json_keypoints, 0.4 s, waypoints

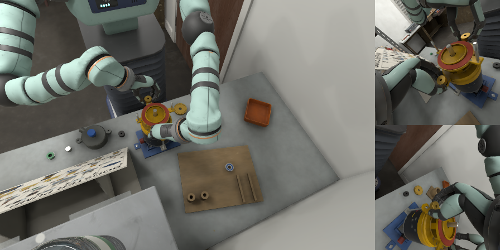R 426 -22 189, 19 3 -98, -12 99 0, 17, tips 12 25 104, 19 54 105, 5 54 105. L 557 -20 171, -18 7 -98, 38 92 0, 19, tips 12 -24 105, 21 -56 105, 6 -54 106. Base. Camera 803 -100 760, -38 25 -89, 40 91 8
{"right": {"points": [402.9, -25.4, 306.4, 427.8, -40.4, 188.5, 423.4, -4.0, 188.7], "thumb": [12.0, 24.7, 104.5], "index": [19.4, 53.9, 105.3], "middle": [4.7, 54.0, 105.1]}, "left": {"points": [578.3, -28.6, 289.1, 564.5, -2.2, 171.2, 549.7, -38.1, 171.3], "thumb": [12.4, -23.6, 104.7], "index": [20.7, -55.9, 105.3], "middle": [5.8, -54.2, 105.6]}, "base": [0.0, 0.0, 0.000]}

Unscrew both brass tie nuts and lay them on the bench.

{"right": {"points": [403.0, -25.2, 306.5, 427.0, -32.6, 188.7, 424.4, -11.4, 188.8], "thumb": [13.8, 39.3, 100.3], "index": [18.2, 45.7, 102.6], "middle": [4.7, 48.0, 103.0]}, "left": {"points": [579.4, -27.9, 289.4, 561.4, -10.6, 171.6, 554.3, -29.5, 171.7], "thumb": [14.5, -41.5, 99.0], "index": [18.5, -46.4, 102.8], "middle": [4.8, -46.0, 102.1]}}
